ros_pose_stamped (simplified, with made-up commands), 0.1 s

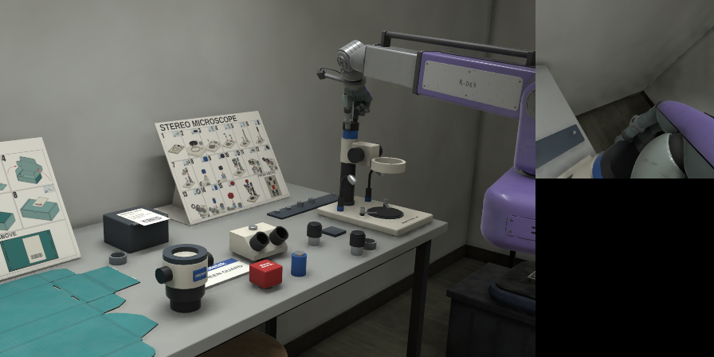R 662 -429 263, 0 0 -100, 23 -97 0, 38, tips 16 20 122, 25 72 123, 7 74 123, -8 29 64, -17 31 56. Base. Camera -48 1162 530, 51 -82 -24, -85 -53 3
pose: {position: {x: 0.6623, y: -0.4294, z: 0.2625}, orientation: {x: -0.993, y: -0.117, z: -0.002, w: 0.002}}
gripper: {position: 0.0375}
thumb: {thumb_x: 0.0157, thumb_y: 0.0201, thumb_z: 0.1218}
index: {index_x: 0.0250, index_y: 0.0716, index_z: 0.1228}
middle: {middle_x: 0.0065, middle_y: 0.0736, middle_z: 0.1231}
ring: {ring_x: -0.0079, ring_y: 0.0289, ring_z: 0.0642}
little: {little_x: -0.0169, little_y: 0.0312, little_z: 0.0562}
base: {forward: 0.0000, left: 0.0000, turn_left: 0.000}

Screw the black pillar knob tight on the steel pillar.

pose: {position: {x: 0.6623, y: -0.4288, z: 0.2634}, orientation: {x: -0.994, y: -0.109, z: -0.002, w: 0.002}}
gripper: {position: 0.0234}
thumb: {thumb_x: 0.0186, thumb_y: 0.0291, thumb_z: 0.1198}
index: {index_x: 0.0239, index_y: 0.0667, index_z: 0.1217}
middle: {middle_x: 0.0065, middle_y: 0.0677, middle_z: 0.1211}
ring: {ring_x: -0.0082, ring_y: 0.0294, ring_z: 0.0631}
little: {little_x: -0.0165, little_y: 0.0312, little_z: 0.0568}
base: {forward: 0.0001, left: 0.0000, turn_left: 0.001}
